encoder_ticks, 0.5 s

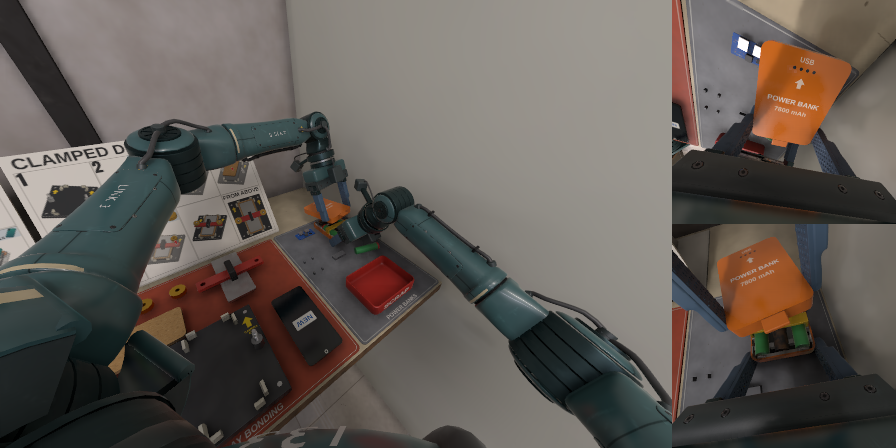R joints 67 -11 -62 60 54 -64 -2, 551 215 17, 30 57 -77, 89 -46 1, 79. L joints 102 38 -106 59 -58 87 -87, 571 257 77, -9 -33 -94, 97 -26 0, 79. Torso joints 313. Base. Head 25 36. Camera 109 37 396, 74 35 -58, 43 -90 0
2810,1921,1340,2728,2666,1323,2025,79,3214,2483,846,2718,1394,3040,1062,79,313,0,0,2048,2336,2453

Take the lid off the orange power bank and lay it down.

2811,1921,1338,2728,2664,1322,2025,94,3251,2550,789,2736,1323,2908,1528,67,313,0,0,2048,2335,2452
